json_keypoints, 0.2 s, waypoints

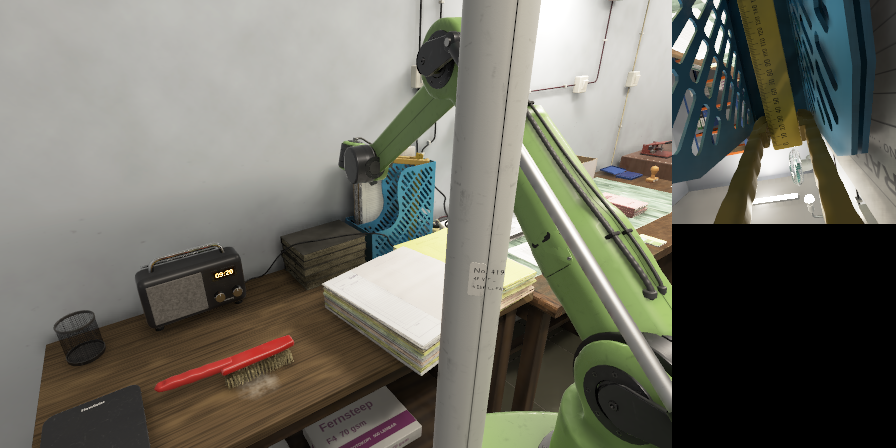R 927 312 298, 67 -71 -22, 73 68 0, 31. Camera -346 244 632, 88 25 -40, 25 -97 -5
{"arm": {"points": [847.2, 397.8, 324.2, 908.7, 295.0, 297.8, 945.8, 329.6, 298.0]}}

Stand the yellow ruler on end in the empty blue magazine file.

{"arm": {"points": [847.1, 396.8, 322.2, 919.8, 304.4, 295.9, 934.5, 318.2, 295.9]}}
